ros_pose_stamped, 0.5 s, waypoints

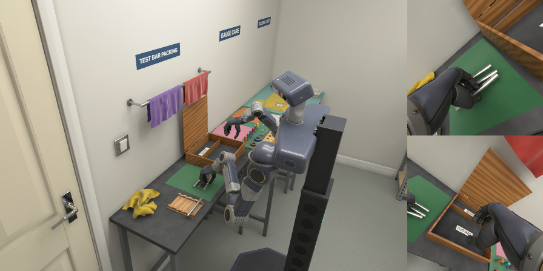R 423 -240 1024, 11 0 -99, 99 0 11, 39, tips 15 20 124, 21 74 125, 4 74 125, -13 74 122, -27 76 110. L 448 -16 819, 1 0 -100, -100 0 -1, 8, tips 16 -35 124, 21 -59 125, 4 -57 125, -13 -55 121, -27 -56 109. Base. Camera -173 1129 1831, 44 -76 -48, -86 -50 1
right_pose: {position: {x: 0.4234, y: -0.2405, z: 1.0236}, orientation: {x: 0.705, y: 0.707, z: 0.039, w: 0.037}}
right_gripper: {position: 0.0388}
right_thumb: {thumb_x: 0.0146, thumb_y: 0.0201, thumb_z: 0.1242}
right_index: {index_x: 0.0209, index_y: 0.0737, index_z: 0.1254}
right_middle: {middle_x: 0.0040, middle_y: 0.0741, middle_z: 0.1251}
right_ring: {ring_x: -0.0130, ring_y: 0.0741, ring_z: 0.1218}
right_little: {little_x: -0.0272, little_y: 0.0762, little_z: 0.1095}
left_pose: {position: {x: 0.4481, y: -0.0156, z: 0.8185}, orientation: {x: -0.708, y: 0.706, z: -0.004, w: 0.001}}
left_gripper: {position: 0.0079}
left_thumb: {thumb_x: 0.0160, thumb_y: -0.0353, thumb_z: 0.1242}
left_index: {index_x: 0.0210, index_y: -0.0593, index_z: 0.1250}
left_middle: {middle_x: 0.0040, middle_y: -0.0571, middle_z: 0.1250}
left_ring: {ring_x: -0.0131, ring_y: -0.0553, ring_z: 0.1210}
left_little: {little_x: -0.0273, little_y: -0.0556, little_z: 0.1093}
base: {forward: 0.0000, left: 0.0000, turn_left: 0.000}

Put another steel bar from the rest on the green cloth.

right_pose: {position: {x: 0.4237, y: -0.2407, z: 1.0236}, orientation: {x: 0.705, y: 0.707, z: 0.039, w: 0.037}}
right_gripper: {position: 0.0385}
right_thumb: {thumb_x: 0.0148, thumb_y: 0.0199, thumb_z: 0.1242}
right_index: {index_x: 0.0208, index_y: 0.0738, index_z: 0.1253}
right_middle: {middle_x: 0.0040, middle_y: 0.0742, middle_z: 0.1251}
right_ring: {ring_x: -0.0129, ring_y: 0.0735, ring_z: 0.1218}
right_little: {little_x: -0.0272, little_y: 0.0763, little_z: 0.1095}
left_pose: {position: {x: 0.4471, y: -0.0145, z: 0.8137}, orientation: {x: -0.705, y: 0.709, z: 0.000, w: -0.002}}
left_gripper: {position: 0.0145}
left_thumb: {thumb_x: 0.0161, thumb_y: -0.0312, thumb_z: 0.1237}
left_index: {index_x: 0.0212, index_y: -0.0627, index_z: 0.1245}
left_middle: {middle_x: 0.0039, middle_y: -0.0599, middle_z: 0.1248}
left_ring: {ring_x: -0.0127, ring_y: -0.0576, ring_z: 0.1209}
left_little: {little_x: -0.0273, little_y: -0.0586, little_z: 0.1093}
base: {forward: 0.0001, left: 0.0000, turn_left: 0.000}
